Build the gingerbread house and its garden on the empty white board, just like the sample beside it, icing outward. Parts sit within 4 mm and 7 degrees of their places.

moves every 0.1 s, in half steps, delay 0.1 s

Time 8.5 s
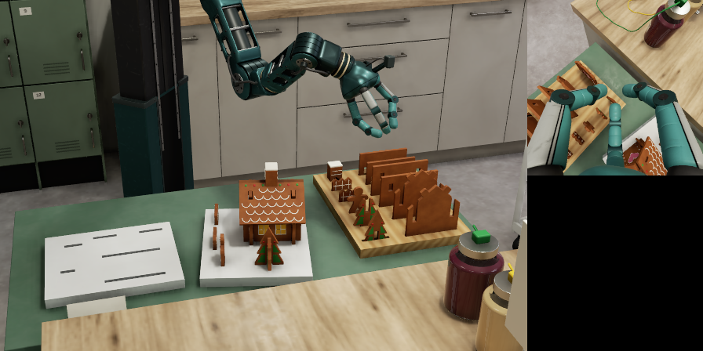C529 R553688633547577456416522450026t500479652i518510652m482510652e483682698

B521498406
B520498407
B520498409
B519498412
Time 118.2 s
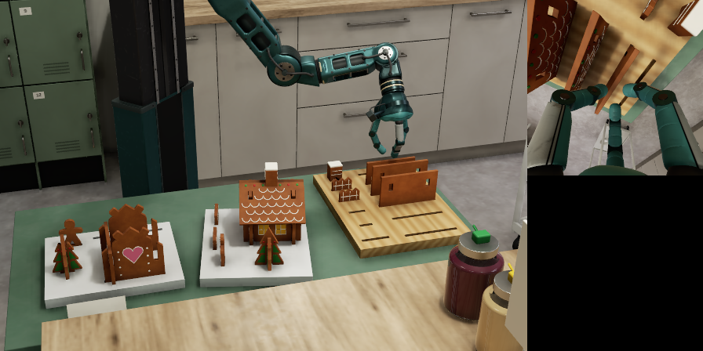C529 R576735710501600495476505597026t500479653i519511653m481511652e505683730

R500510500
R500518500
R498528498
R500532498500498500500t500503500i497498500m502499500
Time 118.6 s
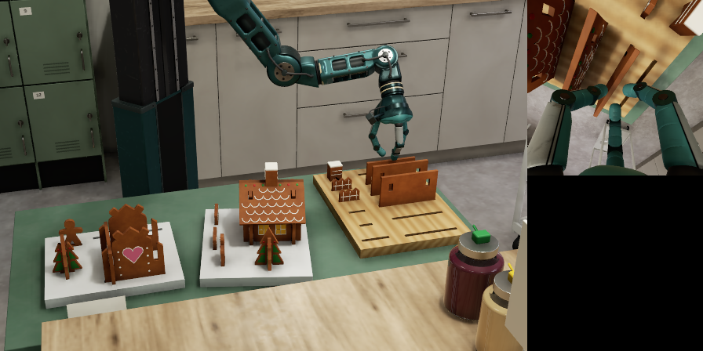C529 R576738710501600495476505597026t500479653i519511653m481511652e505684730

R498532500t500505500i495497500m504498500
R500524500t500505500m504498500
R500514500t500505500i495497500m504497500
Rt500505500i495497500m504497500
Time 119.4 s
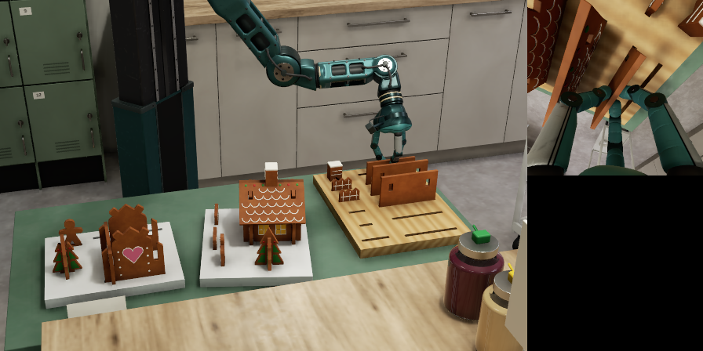C529 R575743710501600495475505597011t500484653i511506654m488507653e504684730

Rt500505498i495497497m504498498
Rt500511495i491495494m511494495
Rt500515493i485491489m516491491
Rt500515493i483490488m515492491
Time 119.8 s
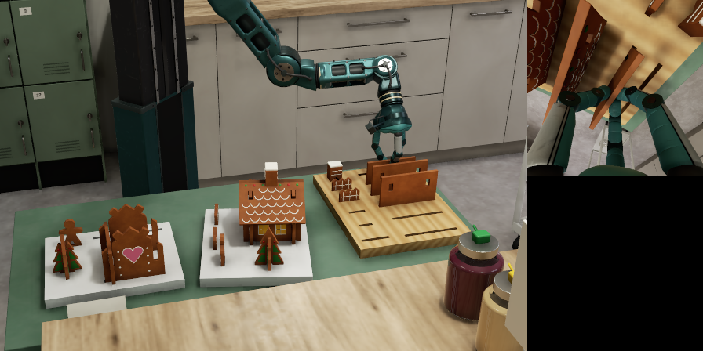C529 R575743710501600495475505597006t500484653i508504652m492505651e504684730

Rt500515493i484491490
R500498500i485491490
R500494500m512493493
R500490500
R500482500
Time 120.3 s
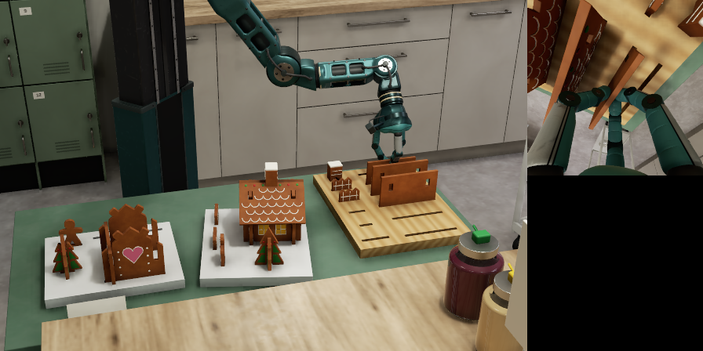C529 R575743710501600495475505597004t500485653i506504652m493504650e504684730

R500476500
R500468500
R500468500
R500478500
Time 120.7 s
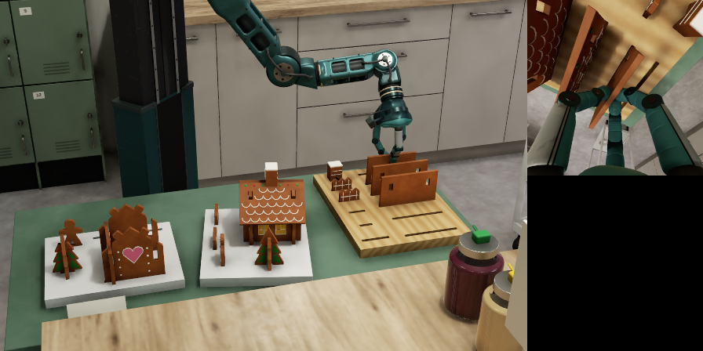C529 R576738710502600495475505597004t500485653i506504652m494504650e504684730

Ri486491491
hold
hold
R495482493496500501500
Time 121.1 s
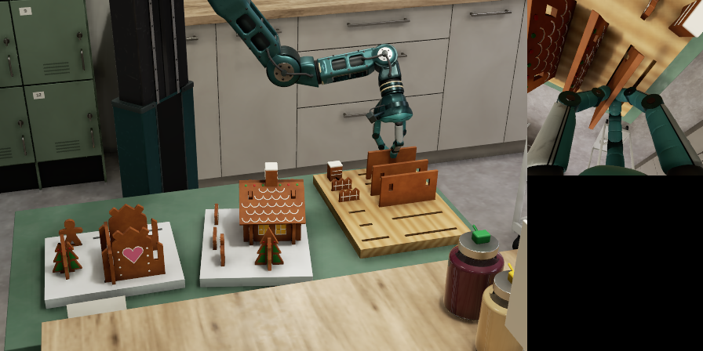C529 R575736710501600495475505597004t500485653i506504652m494504650e504684730

R489458484494500501500
R480430471492500499500i487491490m511492492
R472410458489502498500i487491490m511492492
R460398446487506498500i487491490m511492492
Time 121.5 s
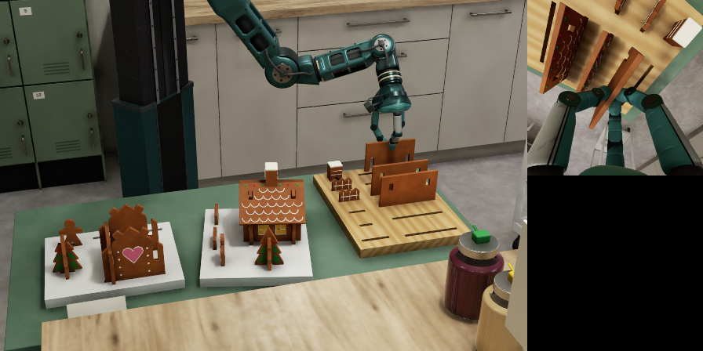C529 R572723704502599490476510596004t500485653i506504652m494504650e503685729

R450396438487510498500i487491491m511492493
R438404428489514498500i487491491m511492493
R429418422489520498500t500516492i487491491m511492492
R419434415489524498500i487491491m511492492
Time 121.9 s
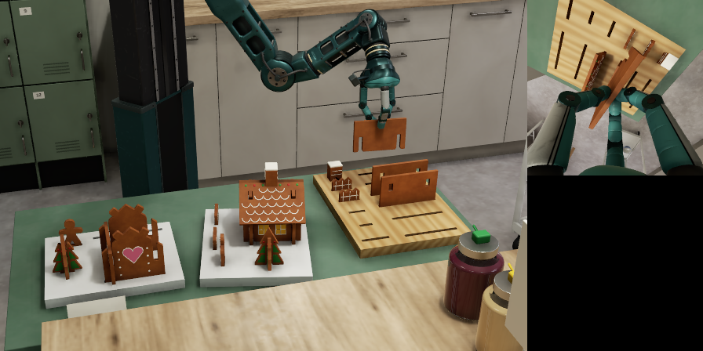C529 R560704690503598482486518597004t500485653i506504652m494504650e501686725

R413444412492528499500i487490491m511492492
R406456411492530501500i487490491m511492492
R403464412492534503500i487490491m511492492
R401474413492534503500i487490491m511492492
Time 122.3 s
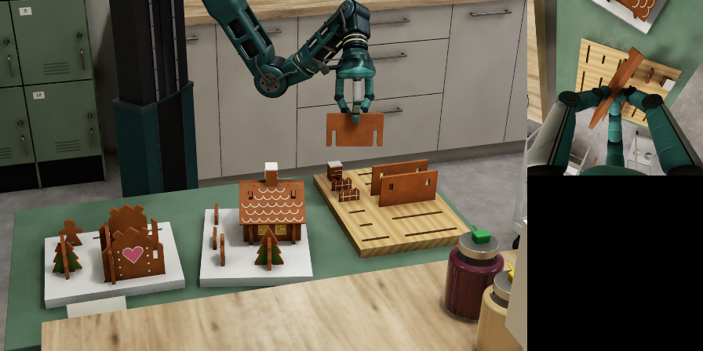C529 R544695674500597477503523597004t500485653i506504652m494504650e498687719

R399478415494536503500i488490491m511492492
R393484416494538503500i488490491m511492492
R391488418496538503500i488490491m511492492
R388494423496540503500i488490491m511492492
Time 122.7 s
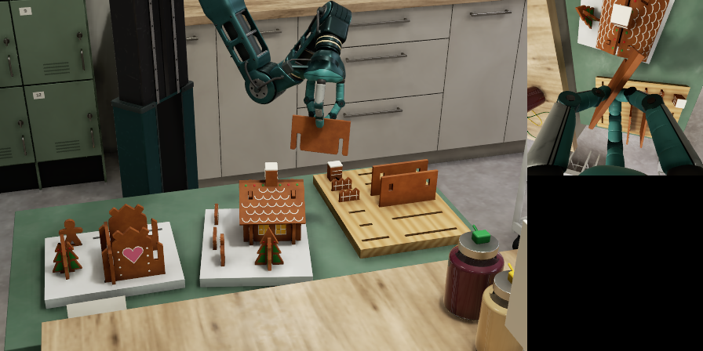C529 R519690655491596475530527591004t500485653i506504652m494504650e492688709

R387498425499540504500i488490491m511492492
R385504430499540504500i488490491m511492492
R384508432500540502500i488490491m511492492
R383514436502542500500i488490491m510491492
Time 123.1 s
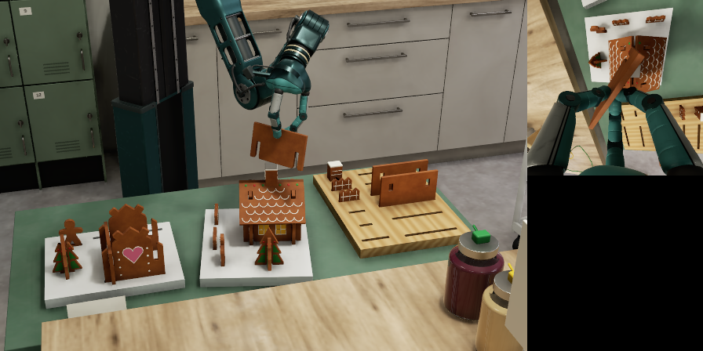C529 R495691640483596478555527579004t500485653i506504652m494504650e484688700

R381516437502540500500i488490491m510491492
R379522441502538500500i488490491m510491493
R378526443502538498500i488490491m510491493
R378530447501538494500i488489491m510491493
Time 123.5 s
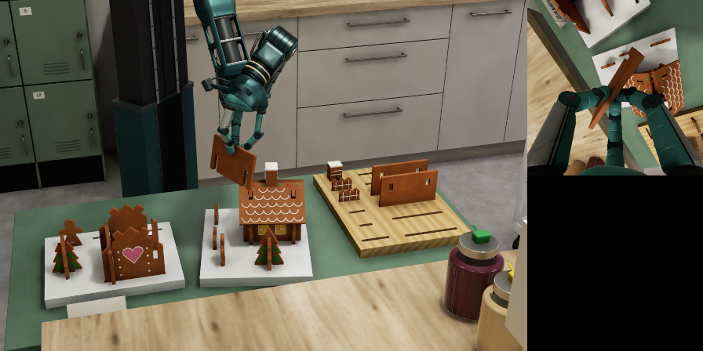C529 R474695630480597485573525564004t500485653i506504652m494504650e477688694

R379534451501536492500i488489491m510491492
R378540455501534492500i489489491m510491492
R381546459502534489500i489489492m510491493
R390554465501532486500i489489492m510491493
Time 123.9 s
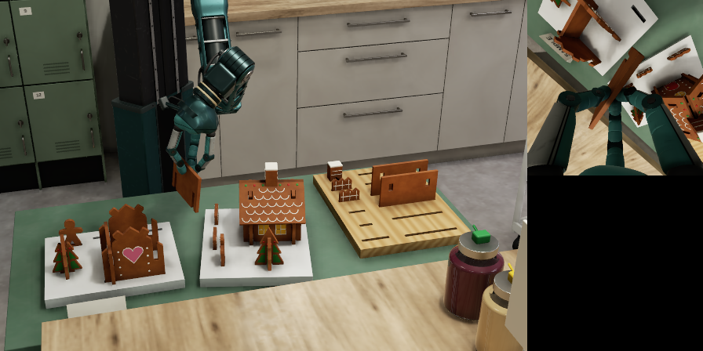C529 R445704619484598493589518541004t500485653i506504652m494504650e462686685

R404560473501530486500i489489492m510491493
R432556484502522487500i489489491m510491493
R462544491502516489500i489489491m510491493
R487524496i489489492m510491493
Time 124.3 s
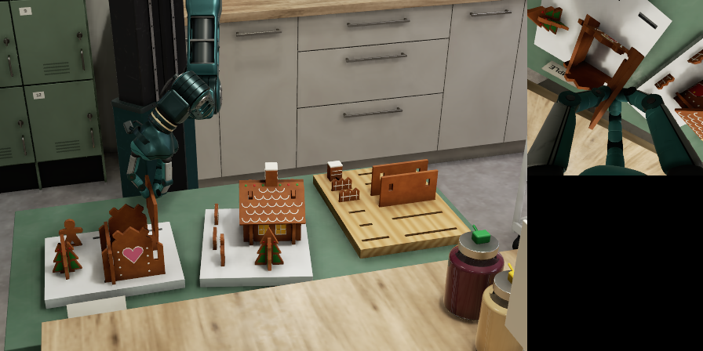C529 R431714615492600497596509526004t500485653i506504652m493504650e455684682

R498508500500502498500i489489492m510491493
R502500502i489489492m510491493
Ri489489492m510491493
Ri489489492m510491493
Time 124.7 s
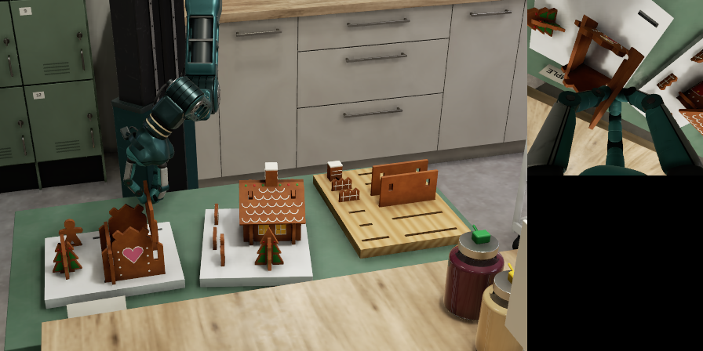C529 R430716615493600497597507524004t500485653i507504652m493504650e453684682

R500504500i489489492m510491493
R500508500i489489492m510491493
R502508500i489489492m510491493
R502506500i489489492m510491493
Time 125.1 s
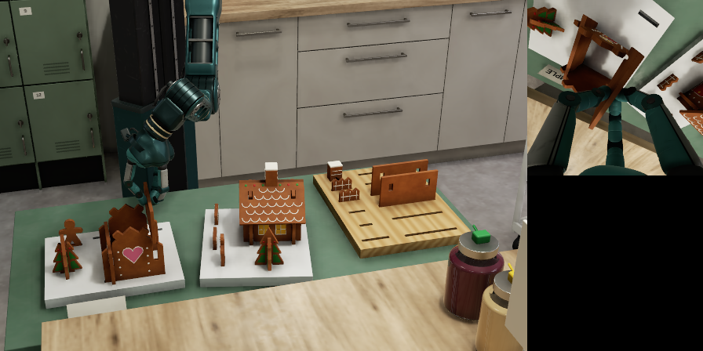C529 R430717615493600497597507524004t500485653i506504652m493504650e454684683

R500512500i489489492m510491493
R500522502i489489492m510491493
R500532502i489489492m510491493
R500536500i489489492m510491493
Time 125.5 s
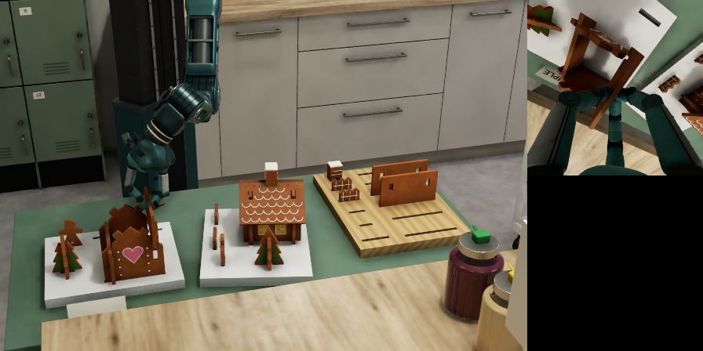C529 R430721615493600497597507524004t500485653i506504652m493504650e454685684

R500534500i490489492m509491493
R500530500i490489492m509491493
R500524500i490489492m509491493
R500518500500498500500i490489491m509491493
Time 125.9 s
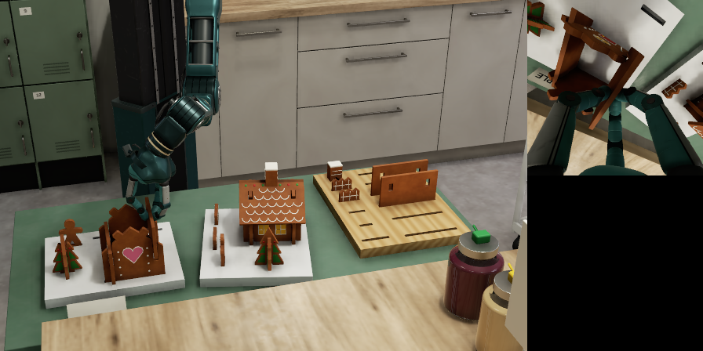C529 R430728615493600497597507524004t500485653i507504652m493504650e454686685

R500516500i490489491m509491493
R500516502i490489491m509491493
R500512500t500517491i490489492m509491493
Ri490489492m509491493
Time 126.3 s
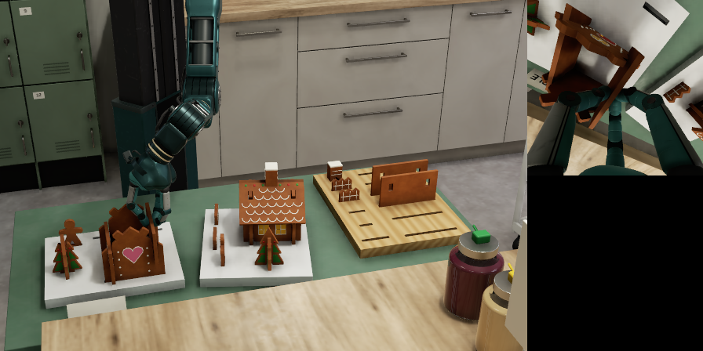C529 R430731615493600497597507525004t500485653i507504652m494504650e454686686

Ri490489492m509491493
Ri490489492m509491493
R500500502i490489492m509491493
R500510502i490489492m509491493
R500522500i490488492m509491493
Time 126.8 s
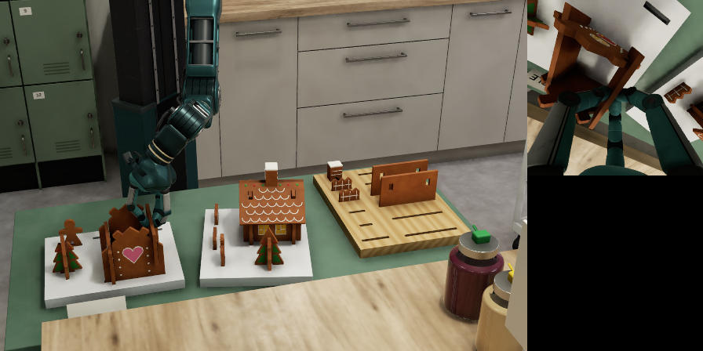C529 R430732615493600497597507525004t500485653i507504652m494504650e454687686

R500530500i490488492m509491493
R500532500i490488492m509491493
R500528500i490488492m509491493
R500520500t500513494i492492495m507493496
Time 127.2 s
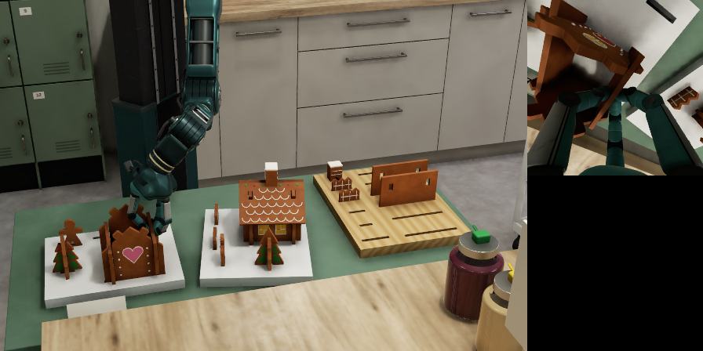C529 R430738615493600498597507525004t500485653i507504652m494504650e454687687

Rt500504498i497497498m502498498
R500502502t500499500i501500500m499500500
Rt500499500m499501500
Rt500499500i502501500m498501500
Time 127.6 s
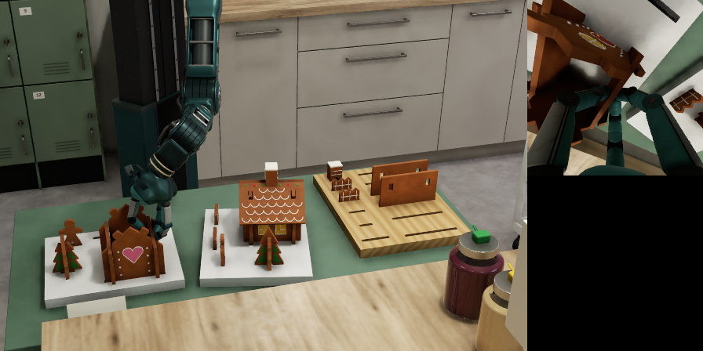C529 R430739615493600497597507525008t500482653i508505652m492505651e454687687

R500500500t500498500i502501500m498501500
Rt500495499i507504500m493504500
Rt500493499i512507500m491505501
Rt500496499i509505500
Rt500501500m495503502
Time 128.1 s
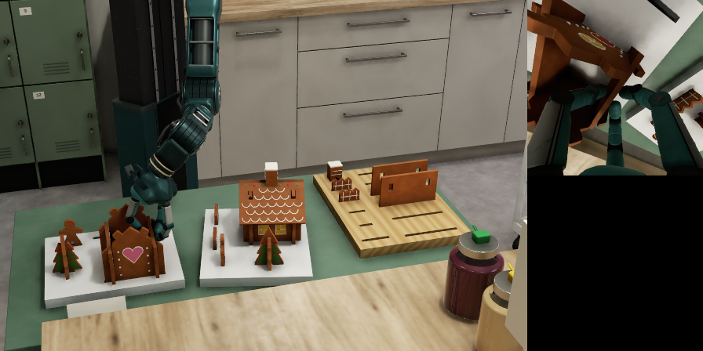C529 R430739615493600497597507525025t500476652i517510652m484509651e454687687

hold
hold
hold
hold
R500480500
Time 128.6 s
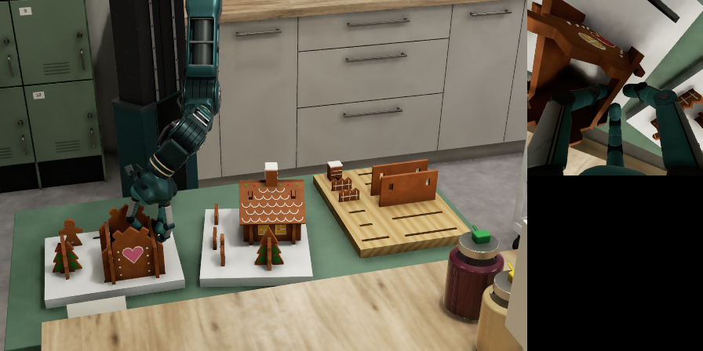C529 R430739615493600497597507525026t500479652i519511652m482510653e454687687

R500460500
R505444503493502505500
R514440510488504510500
R535436526478504514500
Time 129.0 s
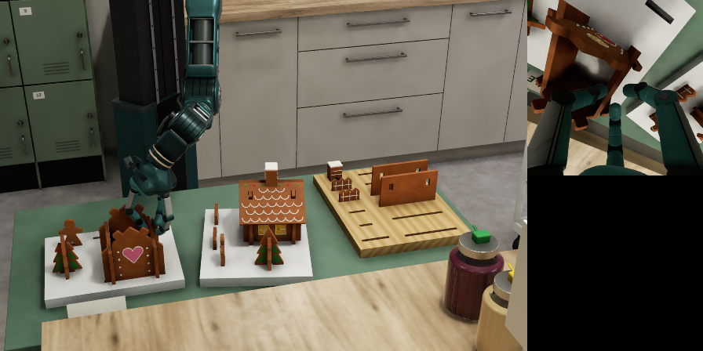C529 R431731615491599494597510524026t500479652i519511652m482510653e455688689

R559434544470504516500
R581440564468500514500
R595446576471494509500
R600454581476490502500
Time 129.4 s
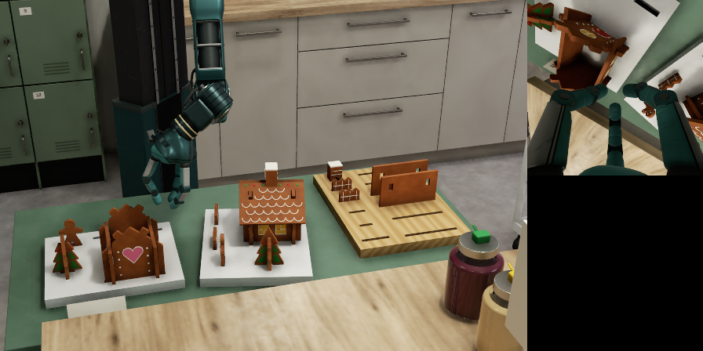C529 R443718624481595475595524520026t500479652i519511652m482510653e461695704

R603460583479486496500
R603468583482480491500
R603474583485476486500
R605482582491470485500
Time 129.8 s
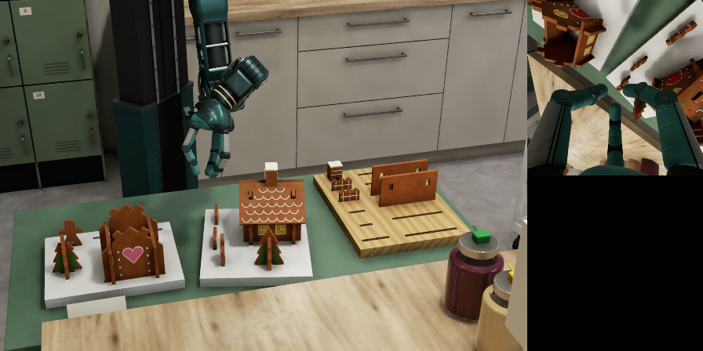C529 R464710641488590458593525527026t500479652i519511652m482510653e462698720

R609488582495466485500
R610500579501462484500
R611512575505460485500
R612526569512460486500
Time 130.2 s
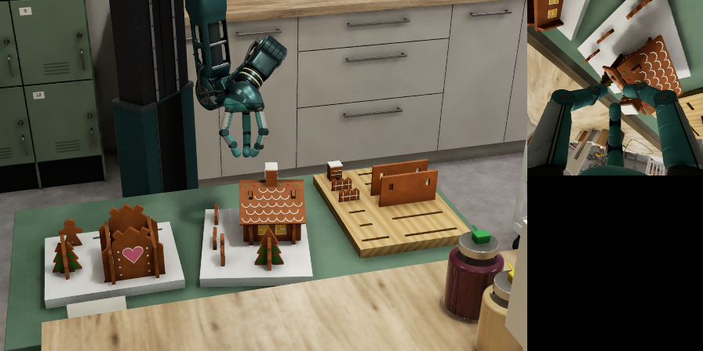C529 R486708657508589455587517547026t500479652i519511652m482510653e459699728

R615536562514460489500
R618546554519464492500
R618556545523470494500
R619564539528478495500
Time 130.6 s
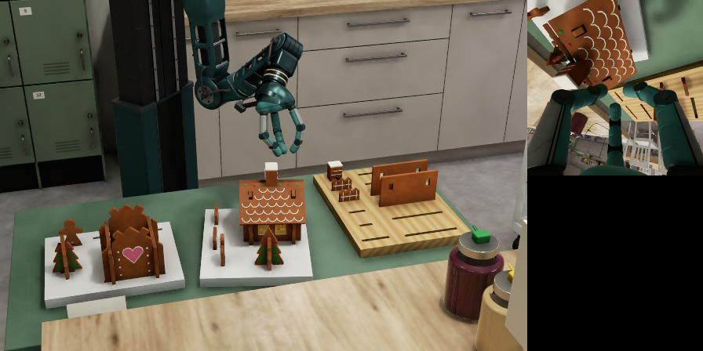C529 R510715670523592468572506569026t500479652i519511652m482510653e462699727

R616570536530482499500
R610574533533488502500
R601576528533494504500
R583574521534502506500
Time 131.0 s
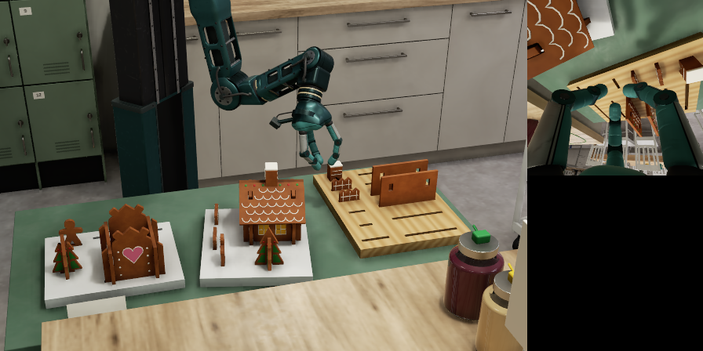C529 R533730677525596490565491575026t500479652i519511652m482510653e476696721

R564566515530506509500
R538550509524508508500
R521534504515506505500
R506518501509504502500
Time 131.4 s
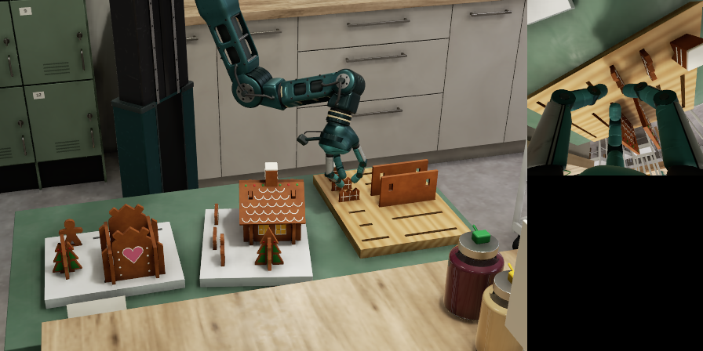C529 R544742681519598508569481570026t500479652i519511652m482510653e486692716

hold
hold
hold
R502508502
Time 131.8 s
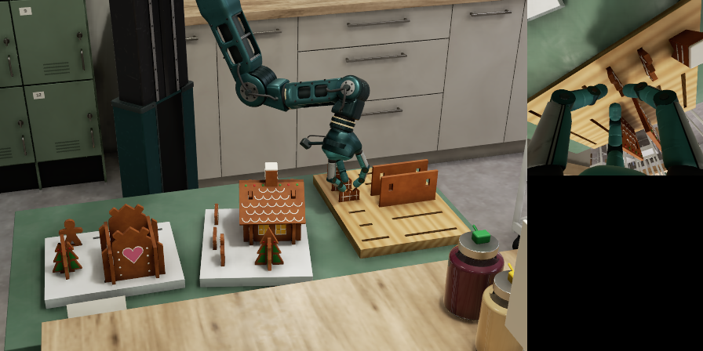C529 R544744681519598510570479569026t500479652i519511652m482510653e487692716

R504518501
R505528503
R507534503t500503500i498499500m503498500
R507532503t500505500i496498500m505497500
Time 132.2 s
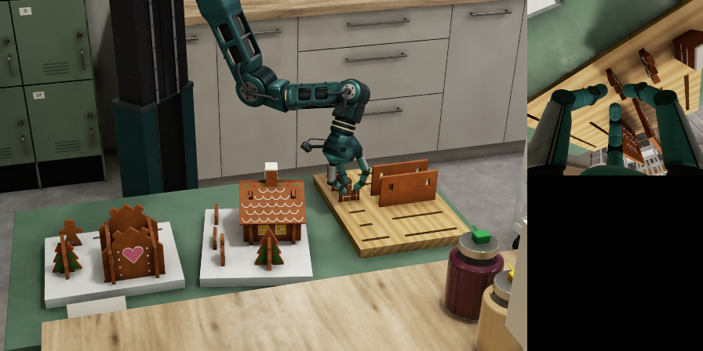C529 R545748681519598510570479569026t500479652i519511652m482510653e487692716

R506524501t500505500
R504512499t500505500i496498500m505497500
R500504500t500505500i496498500m505497500
Rt500505500i496498500m505497500
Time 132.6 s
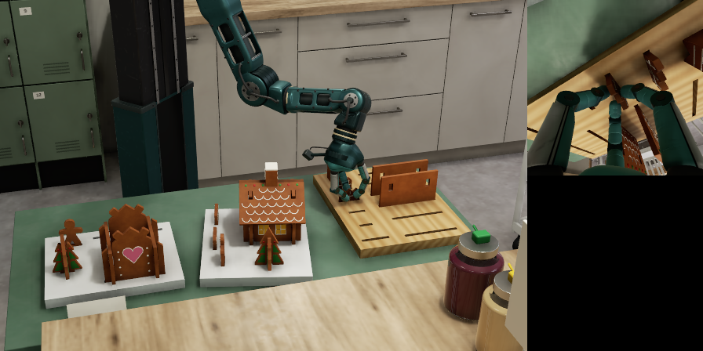C529 R546752681519598510570479569014t500485652i515508652m487507653e488691716

Rt500505500i500500501m505497499
R500500500t500500499m506497499
Rt500502499i497498498m504498498
Rt500505497i491495495m508496495
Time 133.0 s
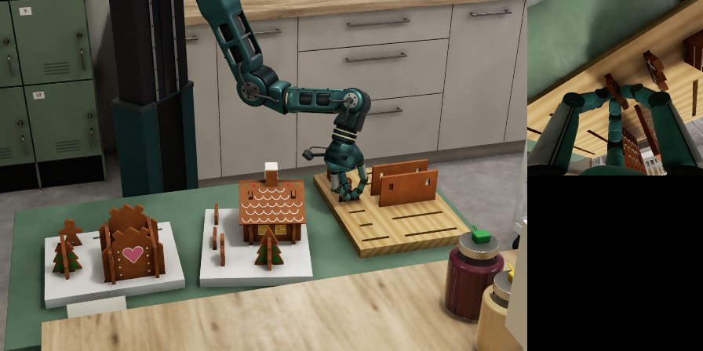C529 R546752681519598510570479569009t500488652i515509654m492505653e488691716

Rt500510496i486492492m512493492
Rt500510495i484491491m513492491
Ri485491492
hold
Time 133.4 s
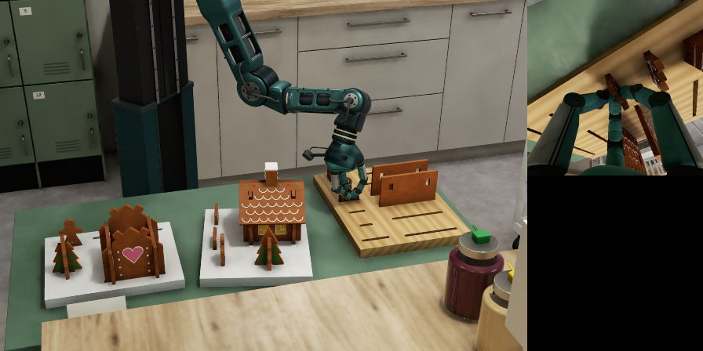C529 R546752681519598510570479569004t500492651i514508652m494504651e488691716

hold
R500496500
R500492500
R500482500
R500474500
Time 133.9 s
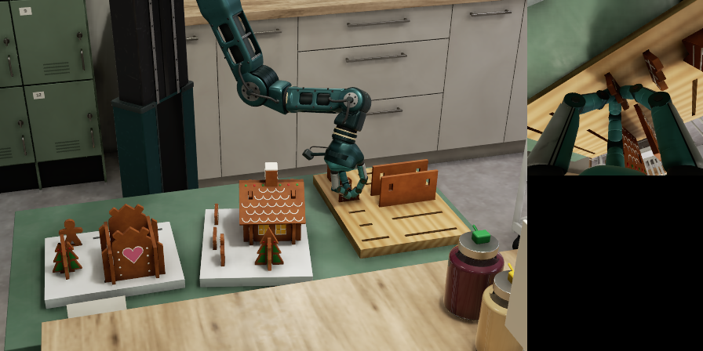C529 R546751681519598510570479569004t500492651i514508652m494504651e488691716

R500468500
R500470500
R500480500
hold
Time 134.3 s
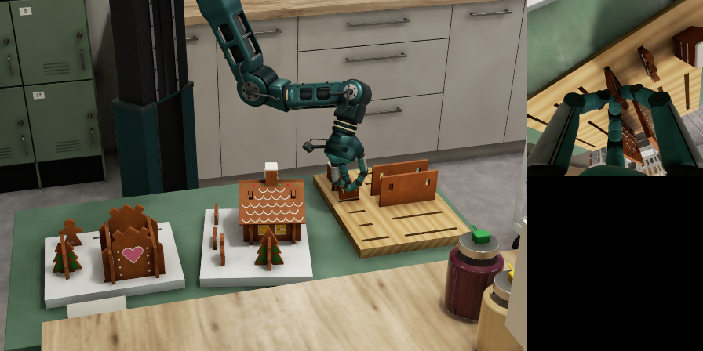C529 R546745681519598510570479569004t500492651i514508652m494504651e488691716

hold
hold
R491488496498496498500
R478476490496490499500
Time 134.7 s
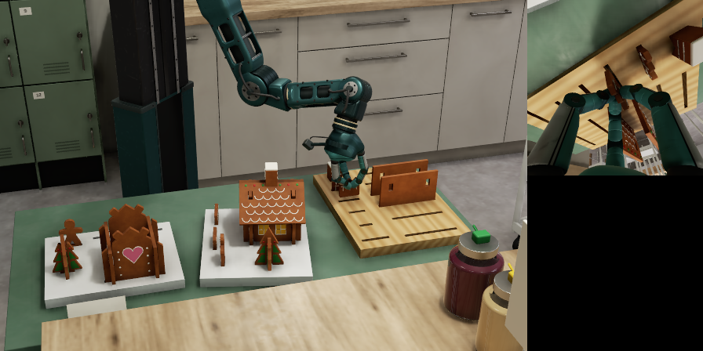C529 R546744681519598510569479569004t500492651i514508652m494504651e487692716

R458458483495484497500
R441444478493478497500
R424430475487474496500
R412424473484474499500
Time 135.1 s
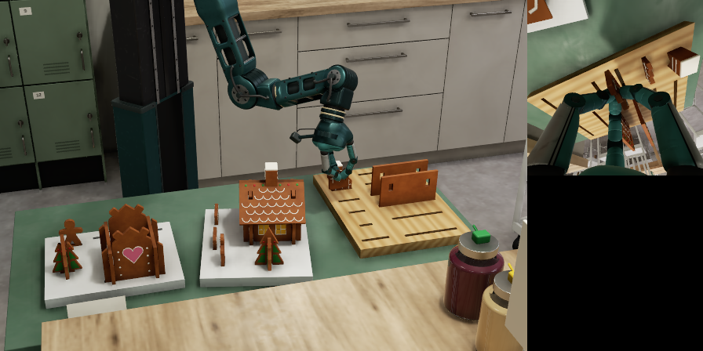C529 R537735678520598508560481578004t500492651i514508652m494504651e482694717

R402424473482476501500
R395428472482480503500
R391436471483486507500
R387446470486492513500
